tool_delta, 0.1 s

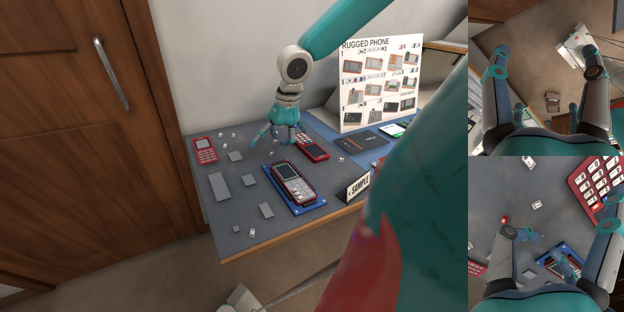R 138 323 410, 2 100 -3, 40 -3 -91, 20, tips 0 -17 111, 96 0 109, 0 16 111, -96 0 108. L -407 -35 42, 0 100 0, 71 0 71, 126, tips 0 73 123, 73 0 123, 0 -73 123, -73 0 123. Base. Head -45 43. Camera 1164, 0 68 73, 100 0 0

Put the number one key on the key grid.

R513465504503499498501t500501500i500500500m500500500r500500500 L500500500 B500500500
